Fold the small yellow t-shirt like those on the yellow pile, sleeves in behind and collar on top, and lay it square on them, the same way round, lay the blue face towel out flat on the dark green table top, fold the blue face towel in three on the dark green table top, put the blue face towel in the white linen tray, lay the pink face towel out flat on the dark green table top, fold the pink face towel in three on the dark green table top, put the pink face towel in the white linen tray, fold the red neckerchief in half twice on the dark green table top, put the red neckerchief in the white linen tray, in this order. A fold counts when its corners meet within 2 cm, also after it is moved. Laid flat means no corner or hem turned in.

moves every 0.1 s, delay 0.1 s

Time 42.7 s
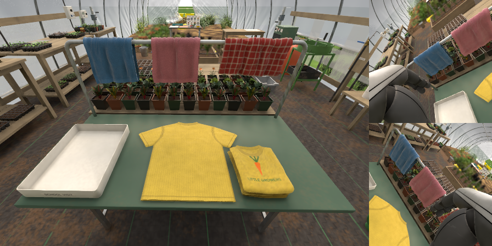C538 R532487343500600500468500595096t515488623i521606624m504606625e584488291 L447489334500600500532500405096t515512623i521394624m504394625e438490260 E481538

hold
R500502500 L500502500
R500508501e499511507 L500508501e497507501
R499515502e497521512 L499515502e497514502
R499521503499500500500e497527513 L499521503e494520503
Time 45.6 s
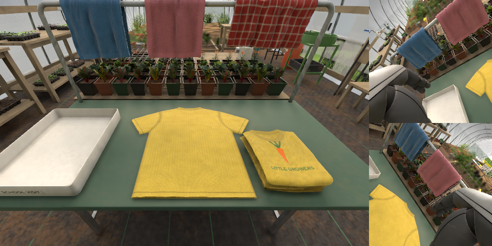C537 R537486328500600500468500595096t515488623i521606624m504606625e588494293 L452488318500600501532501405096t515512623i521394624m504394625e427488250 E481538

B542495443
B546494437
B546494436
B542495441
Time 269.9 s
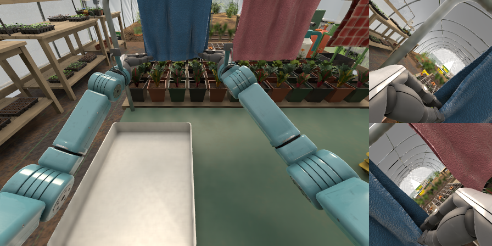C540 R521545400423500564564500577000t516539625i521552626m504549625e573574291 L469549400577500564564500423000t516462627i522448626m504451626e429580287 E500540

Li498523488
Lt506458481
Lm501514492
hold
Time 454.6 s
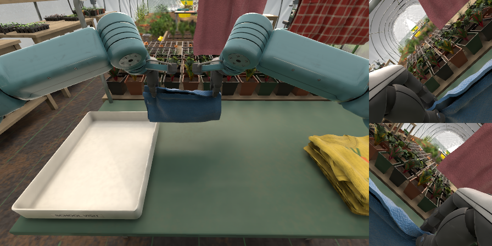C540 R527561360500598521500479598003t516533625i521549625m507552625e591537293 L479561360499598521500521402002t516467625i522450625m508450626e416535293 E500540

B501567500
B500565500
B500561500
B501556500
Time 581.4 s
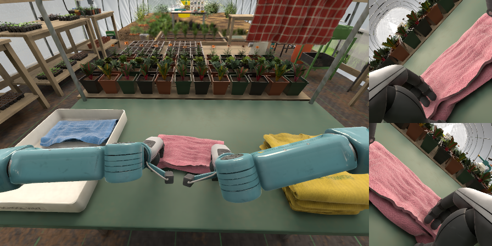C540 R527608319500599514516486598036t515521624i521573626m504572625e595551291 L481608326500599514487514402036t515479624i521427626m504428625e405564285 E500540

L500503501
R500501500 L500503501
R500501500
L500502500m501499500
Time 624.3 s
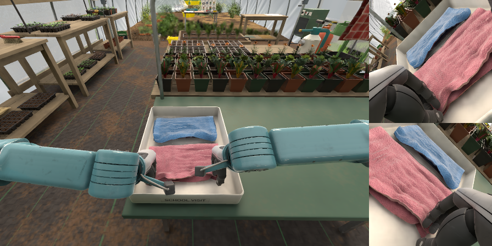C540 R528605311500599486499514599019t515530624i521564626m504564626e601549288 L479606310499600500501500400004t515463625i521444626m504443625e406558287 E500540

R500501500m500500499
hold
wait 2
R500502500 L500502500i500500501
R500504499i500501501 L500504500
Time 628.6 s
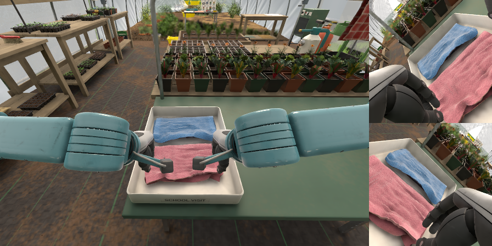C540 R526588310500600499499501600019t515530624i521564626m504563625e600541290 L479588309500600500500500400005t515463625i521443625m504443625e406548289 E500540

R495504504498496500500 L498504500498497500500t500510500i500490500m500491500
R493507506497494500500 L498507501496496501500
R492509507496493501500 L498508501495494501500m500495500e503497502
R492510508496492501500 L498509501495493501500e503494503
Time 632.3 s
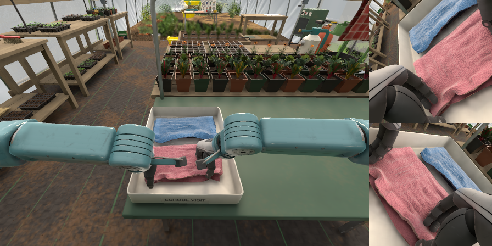C540 R519606318500599483468516593024t515527624i521567625m504566625e600551289 L478606310500598481525482405024t515473625i521434625m504433626e411551291 E500540

R499502503498500500500t500505500i500496500m500496500 L499503503500500500500i500505500m500506500
R499503503496500500500t500505500i500496500m500496500 L499502503497500500500t500495500i500505500m500505500
R499503504494500500500t500505500i500496501m500496501 L499502504495500500500t500495500i500505500m500505500
R499502504493500500500t500505500i500496501m500496501 L499502504494500500500t500495500i500505500m500505500
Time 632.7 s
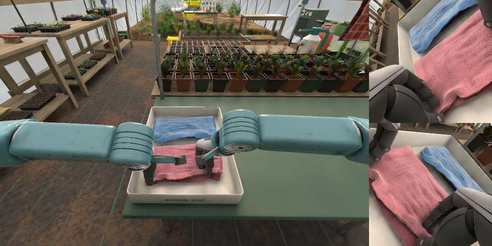C540 R519607319500598480468519593013t515533625i521561625m504561625e599551290 L478606311500598480525480405011t515466625i521441625m504441625e411551291 E500540

R499503504492500500500t500505500i500495500m500496501 L499502504492500500500t500494500i500505500m500505500
R499503504491500500500t500506499i500494499m500495500 L499503504491500500500t500493499i500505500m500505500
R499504504491500500500t499506499i500494499m500495500 L499504505490500500500t500492499i500506500m500505500
R499504504490500500500t499506499i500495500m500496500 L500503505490500500500t501497499i500506500m500505500
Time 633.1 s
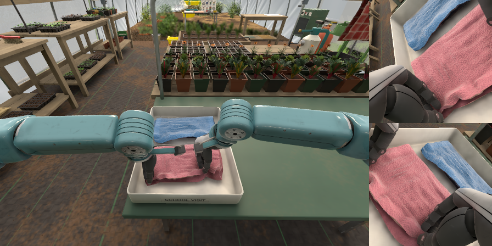C540 R518607320500595469468530590002t516537625i521555625m504554625e597551291 L477607312500595469525470408002t513464625i521447626m504447625e411551291 E500540

R500503503492500500500t500502499i500495500m500496500 L500503504492500500500i500506499m500505500
R500503501i500495499m500496500 Lt503491498m500501499
Ri500494499m500496501 Lt505478492i498511495m500504497
Rt500510498m500500499 Lt506467486i498517492m501508495
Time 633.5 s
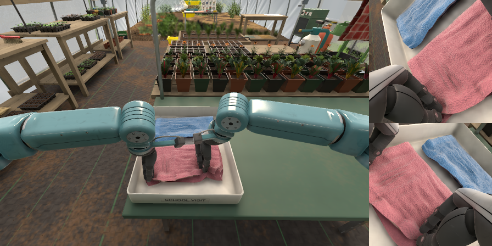C540 R518607321500592461468537587001t515534625i521550625m504550625e595551292 L477607313500592460526462411000t513460625i521454624m504451625e412551292 E500540

Rt501523492i499489495m500497497 L500502500t506467483i498518490m501510494
Rt503535486i498482491m501493495 L500502500t508468484m501509495
Rt504538482i497479489m501491495
Li498516491
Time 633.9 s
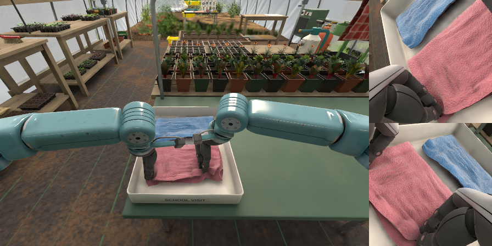C540 R518607321500592461468537587000t516536625i521549625m505549624e594551292 L477607313500592460526462411000t512456623i520456623m506450625e412552292 E500540

hold
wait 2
R500500500
R500498499
R501497498
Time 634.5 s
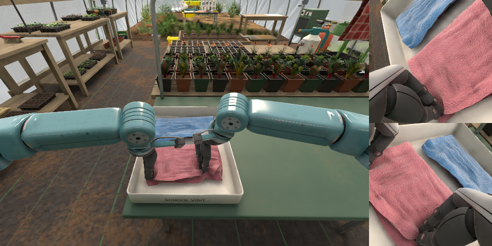C540 R518607321500592461468537587000t517536625i522549625m507550624e594551292 L477607313500592460526462411000t512456623i521456623m507449625e412552292 E500540

R502495498
R504495498
R505497497
R506499497
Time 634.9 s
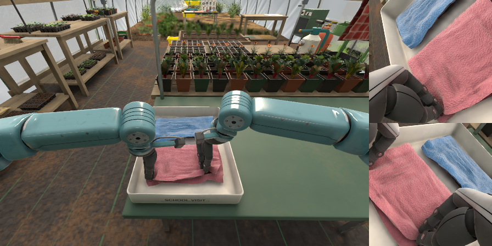C540 R519605320500592461468537587000t517536625i522549625m507550624e596550291 L477607313500592460526462411000t512456623i521456623m507449625e412552292 E500540

R505501497
R504503498
R502503498
hold
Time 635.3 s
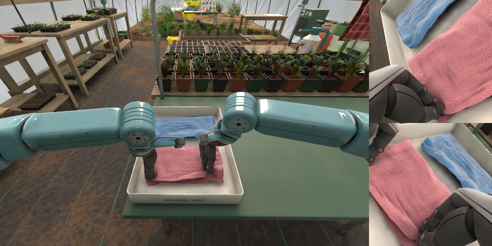C540 R521605319500592461468537587000t517536625i522549625m507550624e598551290 L477607313500592460526462411000t512456623i521456623m507449625e412552292 E500540

hold
hold
R500498501
R500496501
R500493500
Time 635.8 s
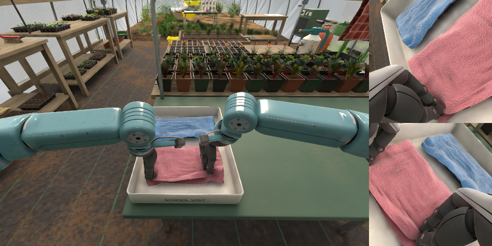C540 R521605319500592461468537587000t517536625i522549625m507550624e598551290 L477607313500592460526462411000t512456623i521456623m507449625e412552292 E500540

R501492499
R502493497
R503495496
R504498495
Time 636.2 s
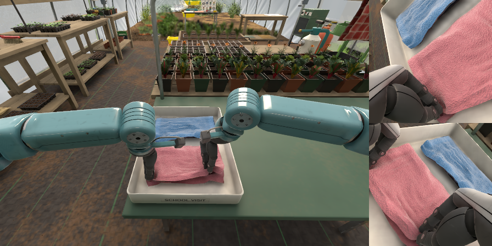C540 R522602318500592461468537587000t517536625i522549625m507550624e599549290 L477607313500592460526462411000t512456623i521456623m507449625e412552292 E500540

R504501494
R503505494
R501508496
R500508498
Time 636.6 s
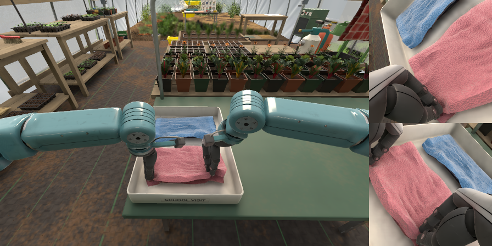C540 R523603315500592461468537587000t517536625i522549625m507550624e600550289 L477607313500592460526462411000t512456623i521456623m507449625e412552292 E500540

R500507500
R501506500
R501505500
hold
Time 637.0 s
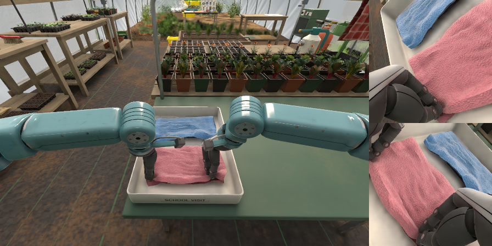C540 R523606315500592461468537587000t517536625i522549625m507550624e601551289 L477607313500592460526462411000t512456623i521456623m507449625e412552292 E500540

hold
hold
Rt502532485i497482491m498492496 L501500497501500499500t506473487i498513493m498510495
R500500500t500518492i498494496m498499498 L501499495503500499500t505488494i500499499m498502497
R501499497501500499500t499501498i499509501m499509501 L501499495504501500500t504506500i501488502m499492500
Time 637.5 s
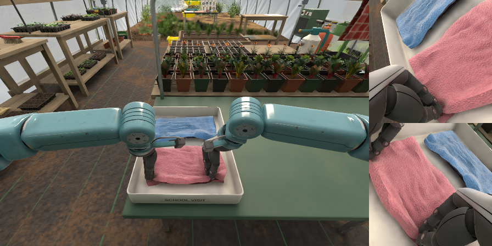C540 R523606315500592461468537587000t517536625i522549625m506550624e601551288 L478607313501592461525462411000t512456623i521455624m506449625e412552292 E500540

R502498494t499495500i500511500m500513502 L501500496504500500500t503514501i501486502m500493499
R502498495500500500500t499493500i500511500m500513502 L501500496505500500500t503513502i500485501m500489501
R501499497i500509499m499510501 L500500496506500500500i499485501m500490501
R501499498t500497500i500507499m499507501 L500500496506500500500i499486501m500491501
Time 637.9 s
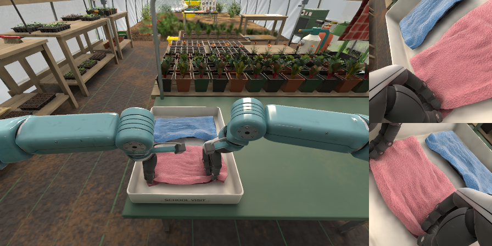C540 R524605313501592462468537587011t515534624i521560626m505560625e602551288 L478607311501594467525468409007t515466624i522445624m504442624e411552291 E500540

L500500497505500500500i499489501
R500500499i500501500 L500501497504500500500i499491502
R500500499i500497501 L500501498503500501500
R500498499m500501501 L500500499i500495502m500501500
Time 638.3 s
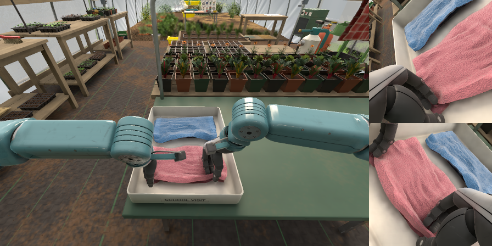C540 R524605313501592461468537587020t515531624i521566625m504565625e602551288 L478606310501597475524475406019t515469625i520435624m504433625e411552291 E500540

R500496500i500497500m500500501 L500498500m501502500
R500493500i500498500m500499500 L499494500i501497501m501503500
R500489500m500498500 L499490500i501499501m500503500
R500485500m500497499 L500484500
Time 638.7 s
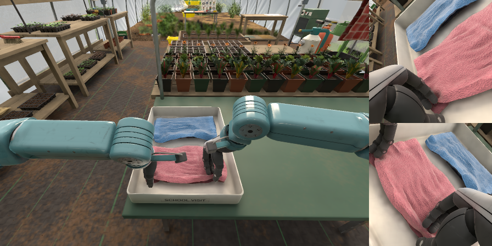C540 R524603312501592461468537587018t515531624i521563625m504566626e602550288 L478605309500597476525477406020t515469625i520433626m505435625e411551291 E500540

R500481500e500487501 L500480500i500503500m499502500
R500477500 L500477500i500505499m500501500e500479501
R500475500 L500475500e500472501
R500476500 L500476500e500476500
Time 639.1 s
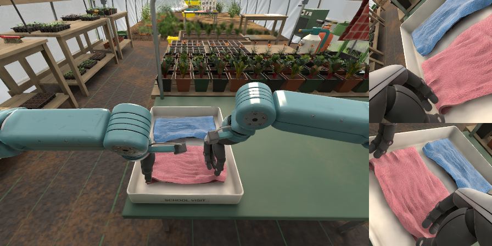C540 R524595312501592461468537587017t515531624i521562626m504563625e602545288 L478597309500597476525477406018t515469625i521435626m504437625e411546292 E500540

R500480501 L500480500e499479499
R500485501 L500485501i500501500e500482499
R500491500 L500491500e500487499
L501496500e501493500
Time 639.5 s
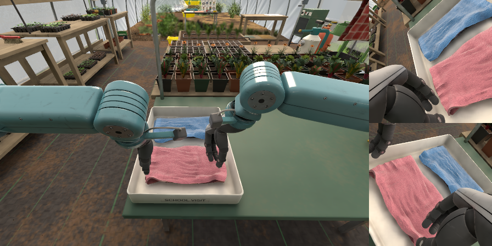C540 R524587313501592461468537587017t515531624i521562626m504563625e602541288 L478588309500597476525477406017t515469625i521437625m504437625e411536291 E500540

R499499500
L500500500
R500500500
R501500500t500497500i500503500m500503500 L499499500500499499500t500502500i500497500m500498500
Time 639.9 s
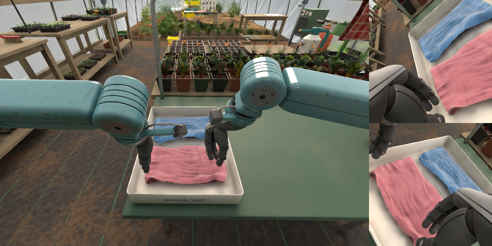C540 R524585312501592461468537587017t515531624i521562626m504563625e602540288 L478587309500597476525476406016t515469625i521438625m504437625e411534291 E500540

R502496500501503502500t500494500i500507500m500507500 L497496500501498497500t500507500i500493500m500493500
R503491501502506505500t500494500m500506500 L494492500503497495500
R505485502502509508500 L491486502505495492500
R507482504502511510500 L489482504505494490500
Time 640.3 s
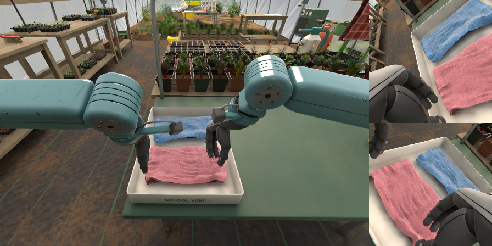C540 R525583313496593463471535589027t515526624i521568625m504568625e604540287 L477585309505597478526477406027t515474625i521432625m504432625e408534290 E500540

R509480507503512511500 L488479507506493489500
R510480509503512511500 L487478508506493489500
R511479510503512511500 L486478510506493489500
R512478512503512511500 L487478512505493489500
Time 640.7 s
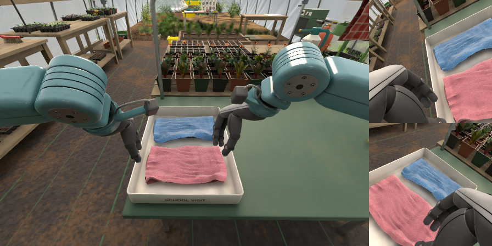C540 R527575316476592469482527595029t515525624i521569626m504569625e611540282 L473577312522597488532481407030t515476625i521431625m504430625e398533283 E500540

R512478513503512511500 L487477513505493489500
R512479513503511511500 L487478513506493489500
R510483511503511511500 L489483512506494489500
R508488510503512511500 L492488510506494489500
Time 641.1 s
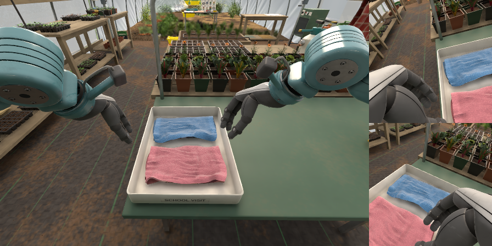C540 R532566321456587479494521598030t515524624i521569626m504569625e618540276 L468567318538592498539483409030t515476625i521431625m504430625e390534276 E500540

R507490510503512511500 L493490511506493489500
R508490512503512511500 L493490512506493489500e489502487
R508490514503512511500 L493489514506493489500
R508490515503512510500 L493489516506493489500
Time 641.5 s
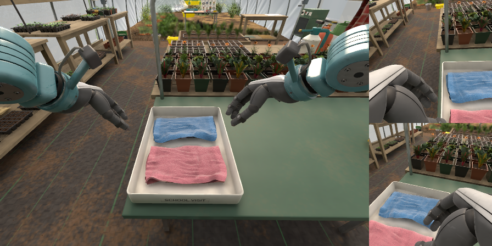C540 R534560327440579492509517598030t515524624i521569626m504569625e622541271 L465562323552584511544483412030t515476625i521431625m504430625e384535271 E500540

R508490517503512510500e506500493 L493490518506493489500
R508490518503512511500 L493489520506493489500
R509490520503512511500 L492489521506493489500
R509489521504512511500 L493489522506493489500
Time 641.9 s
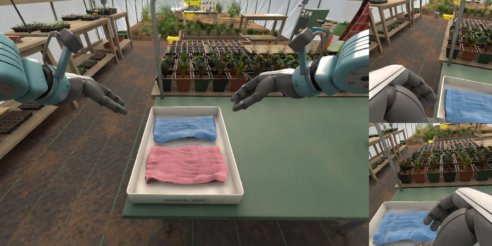C540 R537555334428569507524515596030t515524624i521569626m504569625e625542268 L462556331564573524551483415030t515476625i521431625m504430625e382537267 E500540

R509489523504512511500 L493489524506493489500
R509489524503512511500 L493489526506493489500
R509490525503512511500 L493489527506493488500
R509489526503512511500 L493489527506493488500e502502502
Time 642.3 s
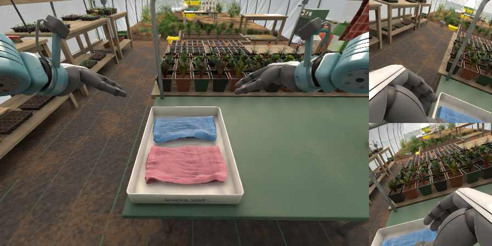C540 R541550344420555524538516591030t515524624i521569626m504569625e625544268 L460551342572560536556482419030t515476625i521431625m504430625e381540266 E500540

R509489527503512511500 L493488528506493489500
R509489528503512511500 L494488529506493489500
R510489529503513511500 L494489531506493489500
R510489529503513511500 L493488531506493489500
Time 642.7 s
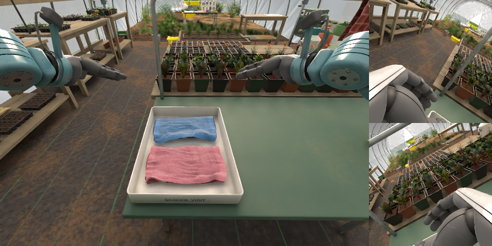C540 R545545357418541540550519584030t515524624i521569626m504569625e622546271 L457545355576543548561478424030t515476625i521431625m504430625e382542269 E500540

R509489527503511510500 L494488529506493490500
R508489525503510509500e491501510 L494489527506494491500
R506492520503508507500e492500509 L496492522504495492500
R504495514502506505500 L497494515503496494500
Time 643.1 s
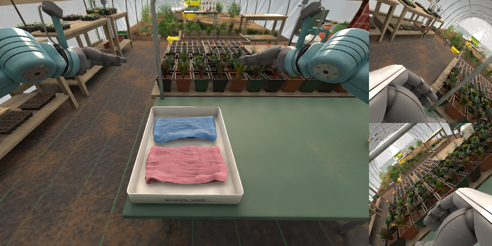C540 R549540369421526555561525576030t515524624i521569626m504569625e618548275 L454540368576527558564475427030t515476625i521431625m504430625e386545273 E500540

R502497508 L498497508
hold
hold
hold
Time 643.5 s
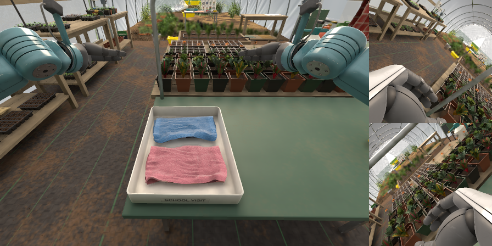C540 R550538373423522559563526573030t515524624i521569626m504569625e617548277 L453538372576522562565474429030t515476625i521431625m504430625e388545275 E500540

hold
B500497500
B501492500
B502486500
B503481500
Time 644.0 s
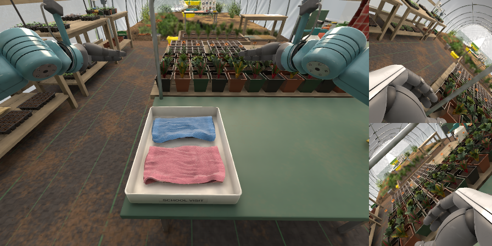C540 R550538373423522559563526573030t515524624i521569626m504569625e616548277 L453538372576522562565474429030t515476625i521431625m504430625e387545274 E500540

B503475500
R501500500 B504470500
B505465500
B505460500
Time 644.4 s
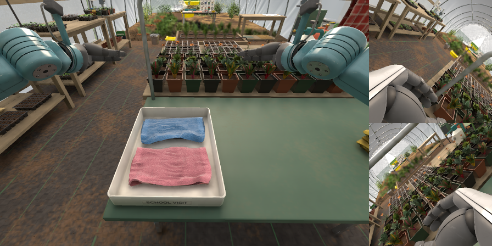C540 R550538373423522559563526573030t515524624i521569626m504569625e615548277 L453538372576522562565474429030t515476625i521431625m504430625e386545274 E500540

B506455501
B506451501
B507447500
B507444500
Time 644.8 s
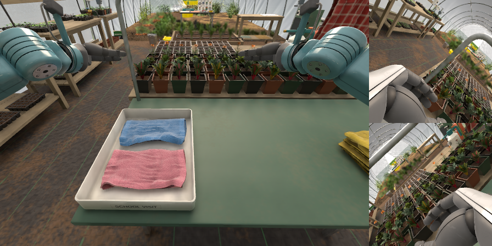C540 R550538373423522559563526573030t515524624i521569626m504569625e614548276 L453538372576522562565474429030t515476625i521431625m504430625e385545274 E500540

B508441500
B508438500
B509435500
B509432501
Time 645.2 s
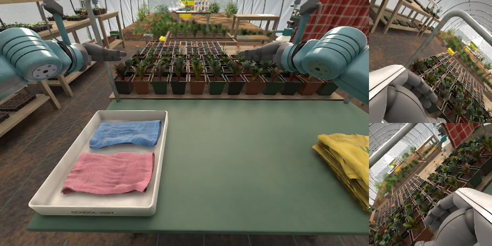C540 R550538373423522559563526573030t515524624i521569626m504569625e613548276 L453538372576522562565474429030t515476625i521431625m504430625e384545274 E500540

B509431501
B509430500
B509429500
B509428500
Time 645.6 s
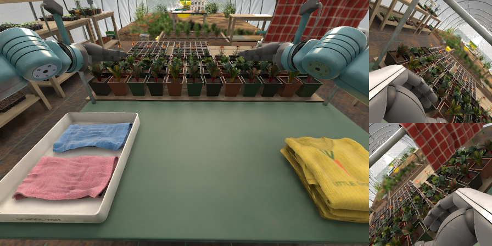C540 R550538373423522559563526573030t515524624i521569626m504569625e613548276 L453538372576522562565474429030t515476625i521431625m504430625e384545274 E500540

B510428501
B510429501
B509430500
B509432500
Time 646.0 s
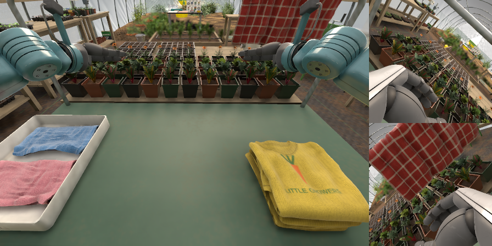C540 R550538373423522559563526573030t515524624i521569626m504569625e613548276 L453538372576522562565474429030t515476625i521431625m504430625e384545274 E500540

B509433500
B508435500
L500500500 B508438501
B508441501
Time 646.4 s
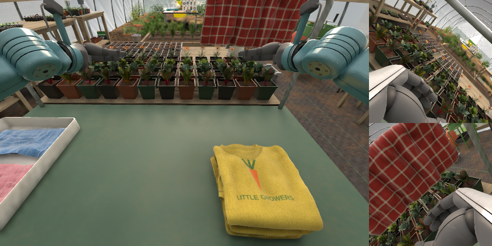C540 R550538373423522559563526573030t515524624i521569626m504569625e613548276 L453538372576522562565474429030t515476625i521431625m504430625e384545274 E500540

B507444500
B507448500
B506452500
B506457500
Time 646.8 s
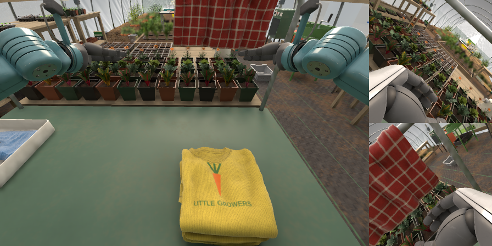C540 R550538373423522559563526573030t515524624i521569626m504569625e614548276 L453538372576522562565474429030t515476625i521431625m504430625e385545274 E500540

B505462500
B504466500
B504471500
B503476500
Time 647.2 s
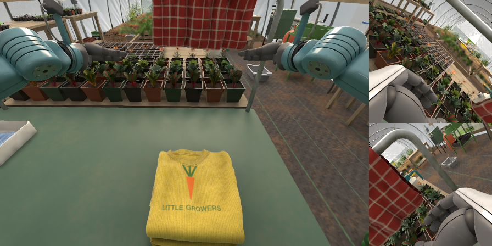C540 R550538373423522559563526573030t515524624i521569626m504569625e615548276 L453538372576522562565474429030t515476625i521431625m504430625e386545274 E500540

R499500500 B502482500
B502487501
B501493501
hold
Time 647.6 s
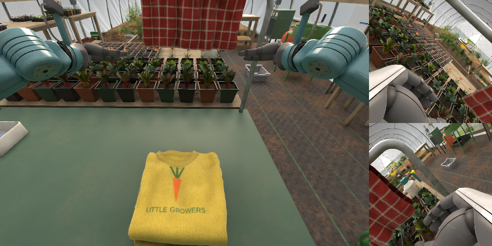C540 R550538373423522559563526573030t515524624i521569626m504569625e616548276 L453538372576522562565474429030t515476625i521431625m504430625e387545275 E500540

hold
hold
hold
R501500504 L503500505
